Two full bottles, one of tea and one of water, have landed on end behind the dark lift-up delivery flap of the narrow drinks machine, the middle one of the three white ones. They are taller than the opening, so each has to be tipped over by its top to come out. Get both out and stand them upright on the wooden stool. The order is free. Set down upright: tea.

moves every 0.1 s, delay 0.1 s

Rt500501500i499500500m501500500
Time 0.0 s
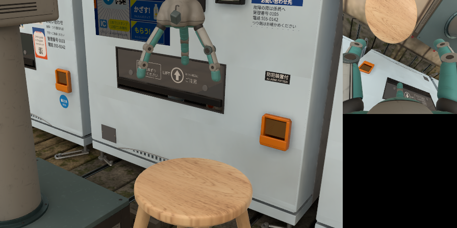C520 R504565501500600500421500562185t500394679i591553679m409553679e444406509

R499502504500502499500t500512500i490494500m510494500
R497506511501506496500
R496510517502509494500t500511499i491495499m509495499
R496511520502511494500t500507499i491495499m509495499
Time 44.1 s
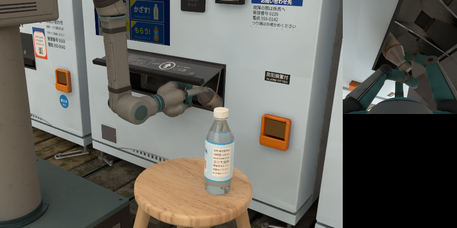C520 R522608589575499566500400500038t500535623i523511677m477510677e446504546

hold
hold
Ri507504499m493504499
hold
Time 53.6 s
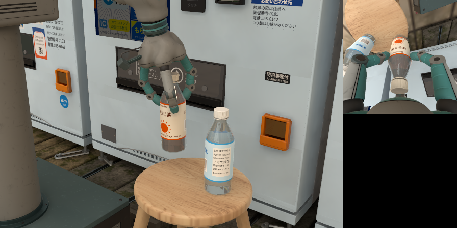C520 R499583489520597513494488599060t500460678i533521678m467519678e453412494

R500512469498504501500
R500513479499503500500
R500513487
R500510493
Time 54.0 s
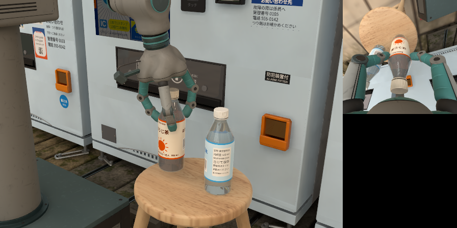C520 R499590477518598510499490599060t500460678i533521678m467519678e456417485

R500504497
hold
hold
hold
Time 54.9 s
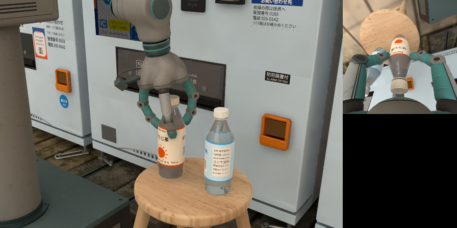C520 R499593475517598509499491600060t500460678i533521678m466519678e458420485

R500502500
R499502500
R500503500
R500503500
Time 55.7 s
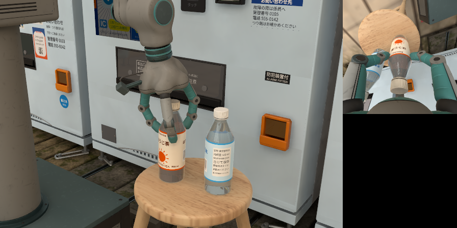C520 R499595475516598509499491600060t500460678i533521678m467519678e460423484

R499499500
hold
hold
R500500500t500519493i476487489m523488489
R499501500t500504499i494497498m506497498
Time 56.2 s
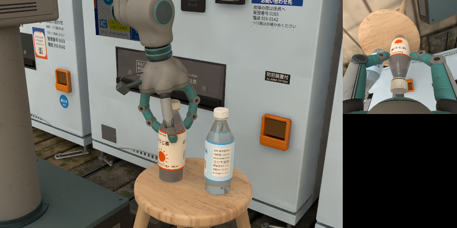C520 R499596475516598509499491600060t500460678i533521678m467519678e460423484

R499501500t500498500i501501500m499501500
Rt500496500i503501500m497501500
Rt500494500i505503500m493504500
Rt500481500i517509500m481510500
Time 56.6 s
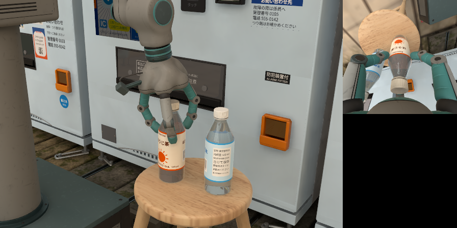C520 R499596475516598509499491600065t500457678i536522678m465521678e460423484

Rt500484500i518509500m484509500
R500497501t500489500i512506500m489506500
R500489500i504501500
R499480500
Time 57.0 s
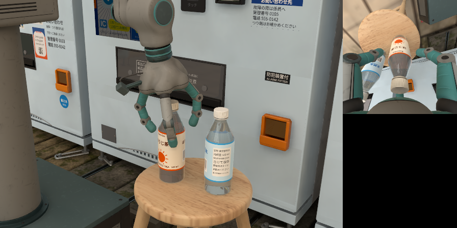C520 R499595475516598509499491600100t500440678i552531678m449529678e460423484

R498469499
R496461498
R494463496500500500500
R492470495
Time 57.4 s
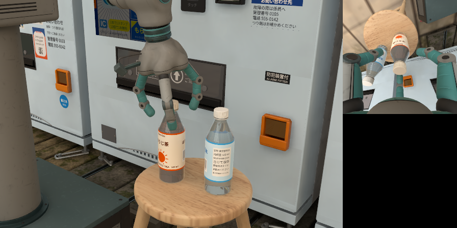C520 R498583475516598509499491600100t500440679i552530678m448530678e453411483

R491475496
R487475494
R480473490
R477474488
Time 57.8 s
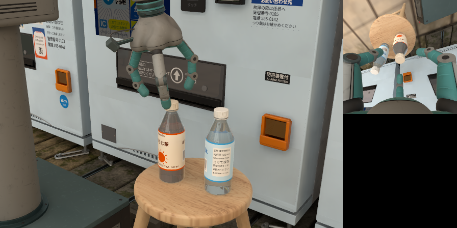C520 R494570473516598508499492600100t500440679i552530678m448530678e442401479

R485485493
R495496498
hold
hold
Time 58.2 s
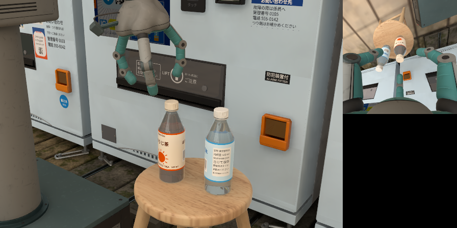C520 R488563469516598508499492600100t500440679i552530678m448530678e432395476

hold
hold
hold
hold
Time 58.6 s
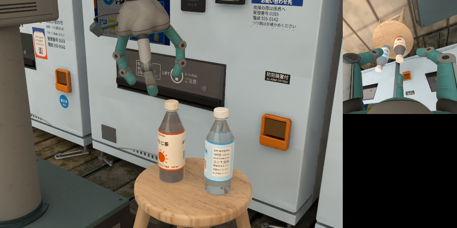C520 R488563469516598509499491600100t500440679i552530678m448530678e433395476

hold
hold
hold
hold
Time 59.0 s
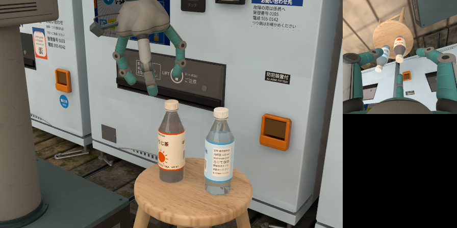C520 R488563469516598509499491600100t500440679i552530678m448530678e433395476

done
